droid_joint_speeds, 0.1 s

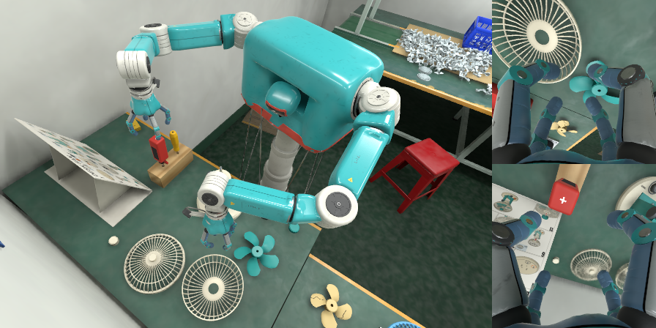R joints 74 47 -53 91 85 -104 -25, 496 -204 318, 1 0 -100, 14 99 0, 89, tips 0 -51 123, 52 0 123, 0 51 123, -51 0 123. L joints 64 31 -61 79 59 -97 138, 525 181 160, 8 20 -98, -12 -97 -21, 44, tips 0 29 123, 29 0 123, 0 -29 123, -29 0 123. Torso joints 549. Base. Camera 711 416 901, -47 -42 -78, -74 67 8

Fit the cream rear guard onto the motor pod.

[0.00, 0.00, 0.00, 0.00, 0.00, 0.00, 0.00, 0.29, 0.000, 0.000, 0.000, 0.000, 0.000, 0.000, 0.000, 0.000, 0.000, 0.000, 0.000, 0.000, 0.00, -0.76, -0.04, -1.30, -0.45, 0.45, 0.72, 0.65, 0.000, 0.000, 0.000, 0.000, 0.000, 0.000, 0.000, 0.000, 0.000, 0.000, 0.000, 0.000, 0.000, 0.000, 0.000, 0.00]
